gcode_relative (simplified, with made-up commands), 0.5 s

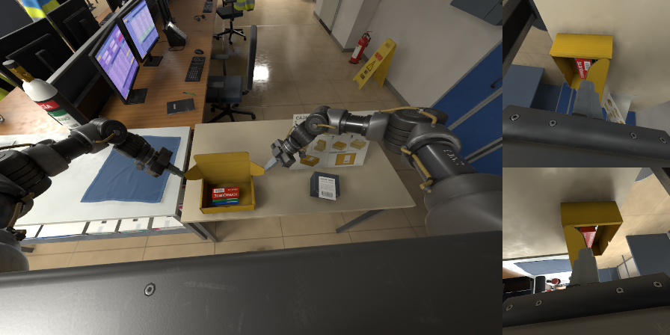R 512 -106 190, -17 62 -77, -96 -26 0, 0. L 508 264 189, -16 -62 -77, 97 -25 0, 0. Base. Head -4 57. Camera 119 -6 813, 54 -4 -84, -8 -100 0

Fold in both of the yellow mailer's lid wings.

T1 G91 G1 X-31.8 Y44.2 Z-7.1 A0.1 B-0.1 C-11.2 S0.0
T2 G91 G1 X-31.5 Y-44.2 Z-7.4 A0.1 B-0.1 C11.2 S0.0
